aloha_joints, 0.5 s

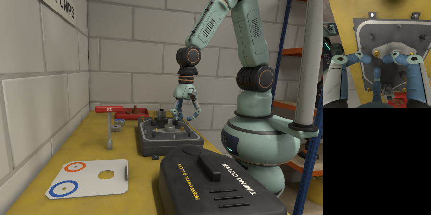R joints -10 10 133 -3 31 41, 327 61 963, 0 0 -100, 88 -47 0, 28, tips 0 -22 132, 19 11 133, -19 11 132. Torso joints 296. Base. Camera 547 748 1161, -18 -96 -21, -98 17 5
[-0.182, 0.171, 2.323, -0.047, 0.535, 0.715, 0.20, 0.000, -0.022, 0.132, 0.019, 0.011, 0.133, -0.019, 0.011, 0.132, 0.296, 0.000, 0.000, 0.000]

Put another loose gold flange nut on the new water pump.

[0.014, 0.154, 2.102, -0.002, 0.772, 0.895, 0.20, 0.000, -0.022, 0.132, 0.020, 0.011, 0.132, -0.019, 0.012, 0.132, 0.296, 0.000, 0.000, 0.000]
